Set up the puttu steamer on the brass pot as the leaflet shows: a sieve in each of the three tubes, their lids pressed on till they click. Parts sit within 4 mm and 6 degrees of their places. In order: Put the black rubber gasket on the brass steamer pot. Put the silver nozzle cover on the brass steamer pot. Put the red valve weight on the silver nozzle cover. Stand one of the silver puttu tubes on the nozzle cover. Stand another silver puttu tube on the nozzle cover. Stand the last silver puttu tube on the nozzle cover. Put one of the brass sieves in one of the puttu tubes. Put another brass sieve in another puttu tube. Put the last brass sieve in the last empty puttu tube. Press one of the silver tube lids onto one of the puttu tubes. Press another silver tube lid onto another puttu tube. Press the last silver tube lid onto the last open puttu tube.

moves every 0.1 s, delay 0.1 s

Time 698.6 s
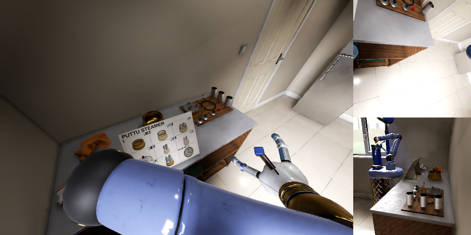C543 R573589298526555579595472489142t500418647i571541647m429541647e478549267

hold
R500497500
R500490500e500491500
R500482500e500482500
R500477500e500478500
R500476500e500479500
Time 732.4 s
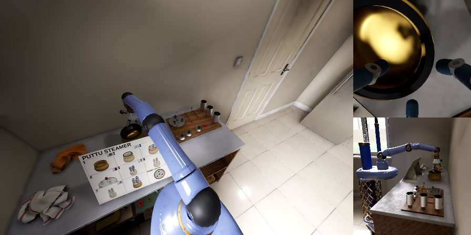C543 R429665407498600503565499576069t500458647i537521647m464521647e479595340

R500508503499500500500
R498507500
R496503496499500500500
R496499494
R496500494
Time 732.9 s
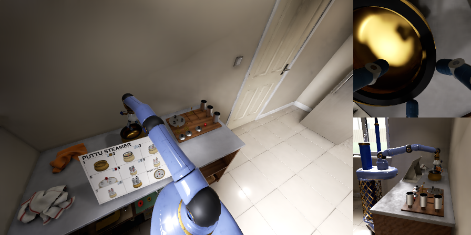C543 R428668408498600502565499576069t500458647i537521647m464521647e478598341

hold
R499499498m502496499
R500495500m502494499
R502491501m503494499
R502493501501500501500
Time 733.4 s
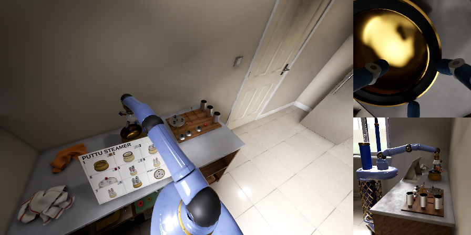C543 R427667406498600502565500576070t500458647i537521647m462523647e478596340

Rm501500500
hold
hold
R504496502502501501500
R509492504504503503500t500503500i497498500m502499501
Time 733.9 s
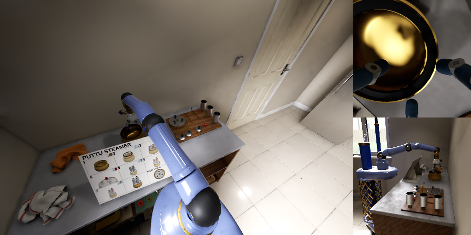C543 R428665406497600503565500576068t500458647i537521647m464520646e479594340

R514491505508504506500t500509500i492496500m507496501
R518494506511504507500t500512500i489494500m510494500
R520495506512505508500t500512500i489494500m511494500e526458490
R522496507512507509500t500512500i489493500m512494500e525465490
R522497508510507508500t500512500i489493500m511494500
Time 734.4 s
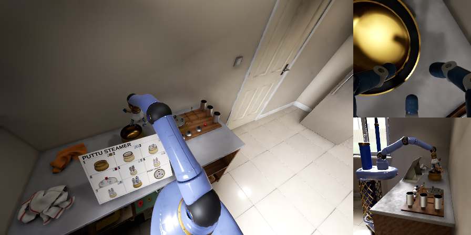C543 R435662410488597519570495571046t500470647i527516647m473515647e489574336

R520498507507507506500t500503499i496497498m504498498
R517499507505506504500t500507497i491495496m508495496
R517499507504506503500t500501500i499499500m501500500
R523500510505509504500t500504499i496498499m504498499
R530501513506511506500t500505499i494497498m506496498
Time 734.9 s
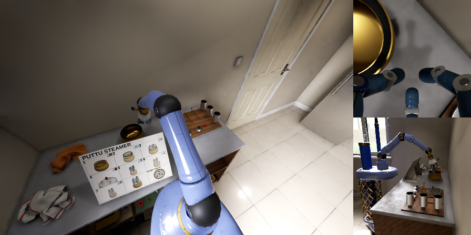C543 R445661414481592534579494561021t500481645i516509645m484509645e496565332

R536504516505512505500t500500501i500500501m500500501
R536506517504512504500t500499501i501500501m499500501
R527509512503509503500t500502499i497498499m503499499
R517509507502505502500t500499501i501501501m499501501
R508506503t500499501
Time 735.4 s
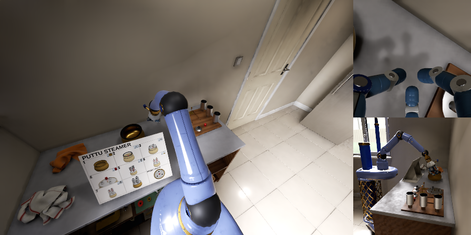C543 R462664422481587545590497543017t500483646i514508645m486508645e502562333

hold
R500500500501500500500m498501501
hold
hold
B500499500
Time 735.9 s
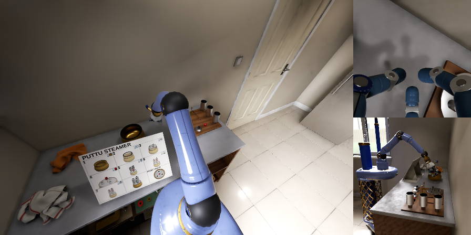C543 R464665423481586547591497541020t500482647i515509646m485509647e502562333

B501492500
B503483500
B503478500
B502484500
hold
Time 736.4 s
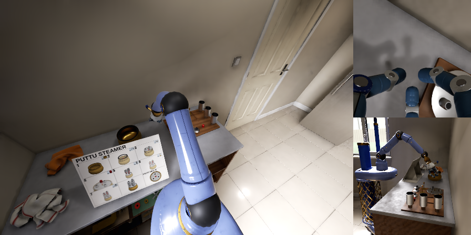C543 R464665423481586547591497541020t500482647i515509646m485509647e501563332

hold
hold
hold
hold
hold
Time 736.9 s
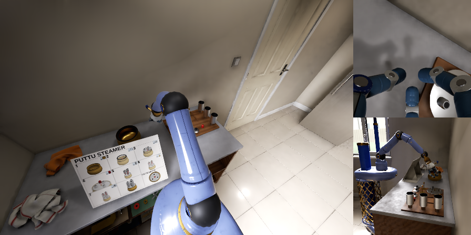C543 R464665423481586547591497541020t500482647i515509646m485509647e502563333

hold
hold
R506496503500502500500
R513493506499504500500
R525495511499507501500
R535500516499511501500
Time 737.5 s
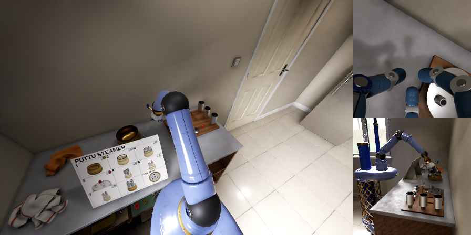C543 R467664424483587547592497539020t500482647i515509646m485509647e503562333

R538505519498514501500
R536508518497514501500
R528508513498511500500
R521506509498509500500
R518505509496508499500
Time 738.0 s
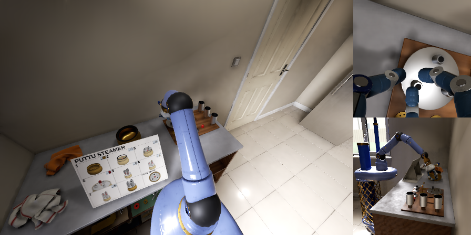C543 R485666433492588547598500518020t500482647i515509646m485509647e506566337

R520507511495509498500
R523509512493510497500
R523511511491509496500
R519511510493507497500
R513510507496505498500
